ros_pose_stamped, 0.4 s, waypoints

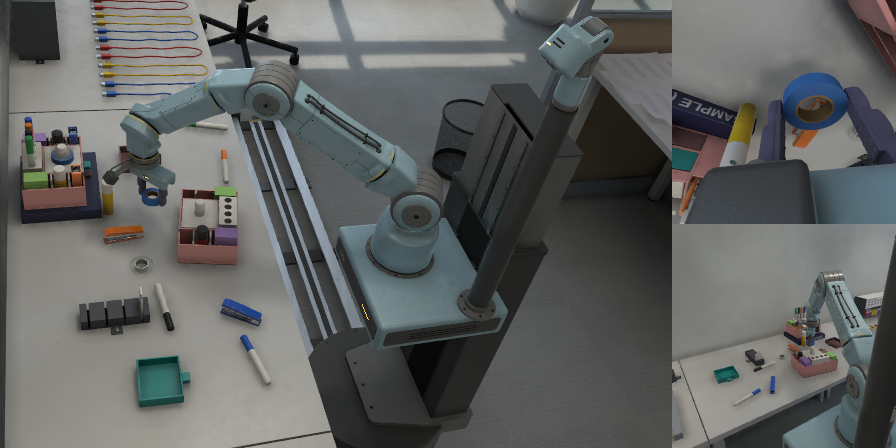R 626 -272 76, 0 0 -100, -68 73 0, 50. Base. Camera 774 1123 1313, -32 -67 -67, -94 28 16
pose: {position: {x: 0.6258, y: -0.2723, z: 0.0764}, orientation: {x: -0.364, y: 0.931, z: -0.001, w: 0.002}}
gripper: {position: 0.0499}
base: {forward: 0.0000, left: 0.0000, turn_left: 0.000}

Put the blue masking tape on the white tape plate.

pose: {position: {x: 0.5546, y: -0.2254, z: 0.1416}, orientation: {x: -0.318, y: 0.948, z: 0.000, w: -0.001}}
gripper: {position: 0.0400}
base: {forward: 0.0000, left: -0.0005, turn_left: 0.000}
